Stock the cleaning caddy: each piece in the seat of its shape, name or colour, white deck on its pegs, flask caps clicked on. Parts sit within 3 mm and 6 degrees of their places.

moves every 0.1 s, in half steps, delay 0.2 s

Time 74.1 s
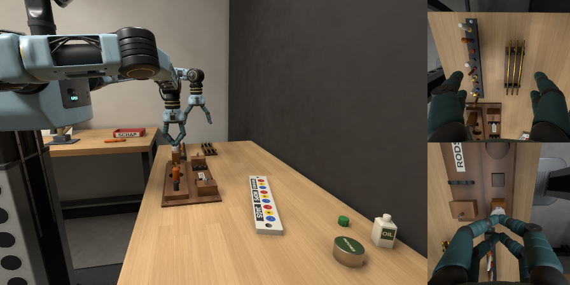C514 R462553451501600499402501483000t518495629i519505629m481505631r481496631e457483377 L480542510500600500599500517112t519566631i519434631m481434631r481566631e408478532

Ri500467476
hold
R502528498
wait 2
R502516498
R502502498
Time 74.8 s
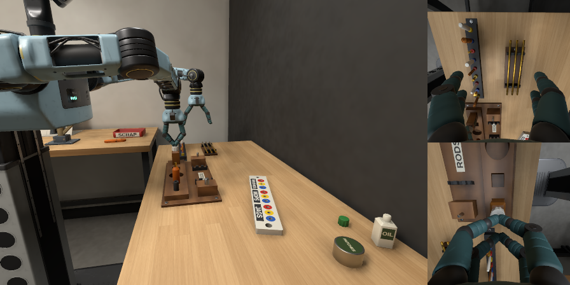C514 R462554451501600499402501483000t518495628i519505628m481505631r481496631e457483377 L480542510500600500599500517112t519566631i519434631m481434631r481566631e408478532

R502488498
R501474496t500522487
R502464487m500465472
R507462472i500467475
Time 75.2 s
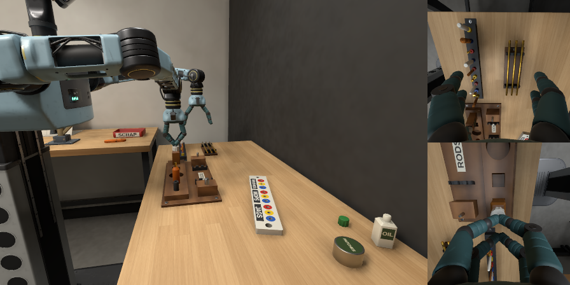C514 R463552451500600499402500483000t518495629i519505629m481505631r481496631e457482376 L481542510500600500599500517112t519566631i519434631m481434631r481566631e408478532

R525470436
R545478402
R560484373
R567488355
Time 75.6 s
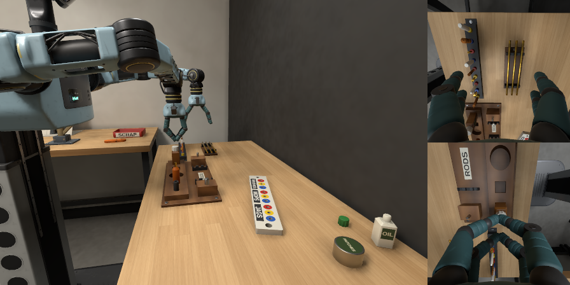C514 R466547443501600500402501483000t518495629i519505629m481505631r481496631e459479367 L481542510500600500599500517112t519566631i519434631m481434631r481566631e408478533

R570488349t500517490i500473482m500471480r500529479
R571490346t500511494i500482489m500480487r500521486e480494380
R571490346t500505498i500491495m500489493r500512493
R571490346t500498501i500501500m500499498r500502498
